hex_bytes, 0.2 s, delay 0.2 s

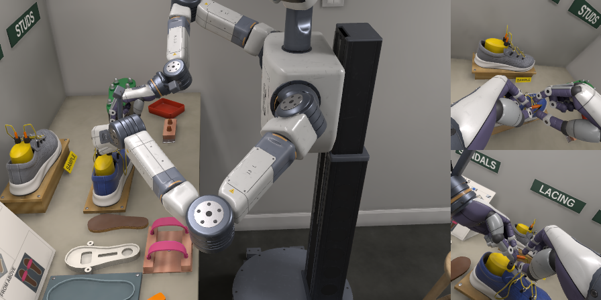R -311 659 1151, -41 85 -34, -87 -47 -13, 7, tips 15 31 125, 15 62 125, 6 44 74, -10 40 66, -22 39 60. L -317 671 1126, 14 53 84, 98 -18 -5, 0, tips 15 -38 124, 16 -53 126, 7 -44 69, -10 -42 61, -21 -40 55. Base. Camera 870, -1 54 84, 100 1 0

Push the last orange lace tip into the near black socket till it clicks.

800800800800800800FFF8018327F480E7B07F5800800800800800800800800800800800800800800800FEF800800800800800800800800800800800800800800800800800800
